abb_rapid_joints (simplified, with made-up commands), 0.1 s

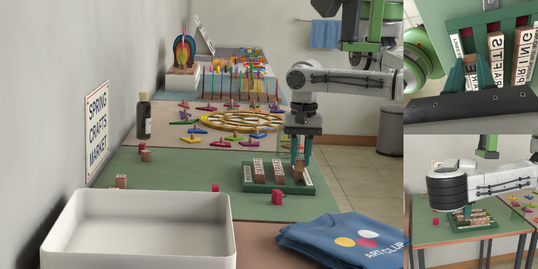R joints -108 87 94 130 -85 -89 69, 545 216 73, 0 0 -100, 100 -2 0, 24. Torso joints 326. Base. Camera 769 1767 508, 2 -97 -24, -100 -3 3
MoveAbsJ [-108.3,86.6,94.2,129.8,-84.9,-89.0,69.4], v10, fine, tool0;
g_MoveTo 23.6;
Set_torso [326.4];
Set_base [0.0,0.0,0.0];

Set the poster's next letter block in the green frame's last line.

MoveAbsJ [-108.3,85.4,95.8,129.5,-83.0,-88.5,69.5], v80, fine, tool0;
g_MoveTo 0.0;
